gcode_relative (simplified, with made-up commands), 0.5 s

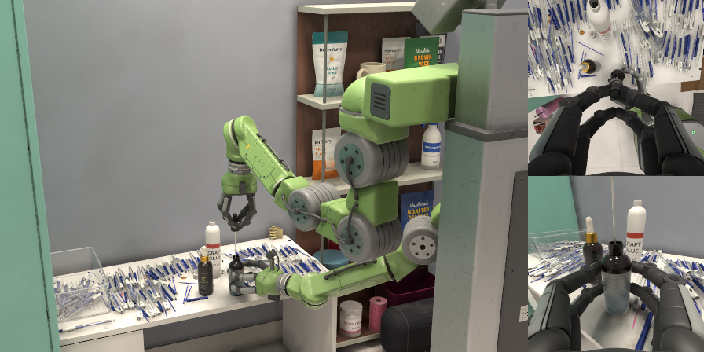R 574 306 60, 85 51 -9, 52 -86 1, 34, tips 18 -24 145, 18 26 145, -18 26 145, -18 -24 145. L 556 311 223, 14 1 -99, -14 -99 -3, 6, tips 18 10 145, 18 -12 146, -18 -4 145, -18 5 145. Camera -1031 901 867, 88 -37 -29, -39 -92 -1

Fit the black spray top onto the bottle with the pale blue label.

T1 G91 G1 X0.0 Y0.0 Z0.0 A0.0 B0.0 C0.0 S18.9
T2 G91 G1 X1.2 Y-0.1 Z-41.4 A-0.4 B-0.8 C0.0 S0.0
